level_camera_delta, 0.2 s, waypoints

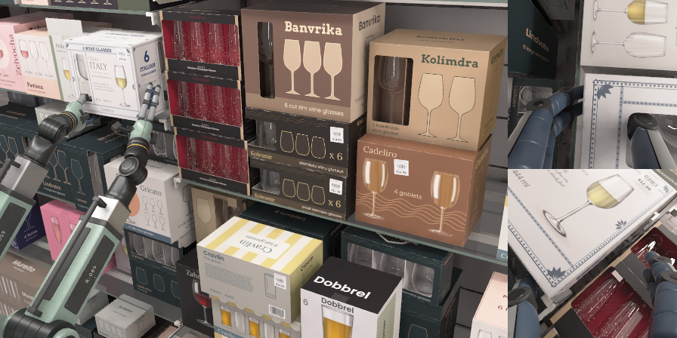R -339 494 1595, 6 -49 87, 44 -77 -47, 126, tips 0 -75 146, 12 74 147, -12 74 147. L -544 536 1731, 20 4 98, 1 -100 4, 2, tips 0 7 143, 12 -12 146, -12 -12 146. Camera 1924, -2 41 91, 100 5 0

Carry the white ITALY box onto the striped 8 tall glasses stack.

R501497462501490501491t500510503 L482499423503478499498t500478486i500526486m500526486
